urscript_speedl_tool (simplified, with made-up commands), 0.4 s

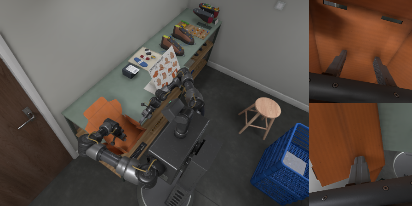R -37 1373 818, -56 56 -61, 30 83 48, 0. L -173 1426 716, 13 97 20, -83 0 55, 58. Base. Camera 1443, 5 80 60, 100 -6 0

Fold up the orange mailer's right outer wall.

right: speedl(in_tool([0.043, -0.019, -0.115, 0.00, 0.00, 0.00]), a=5)
right: rq_move(254)
left: speedl(in_tool([0.000, 0.000, 0.000, 0.00, 0.00, 0.00]), a=5)
left: rq_move(121)
set_base([0.000, 0.000, 0.000])
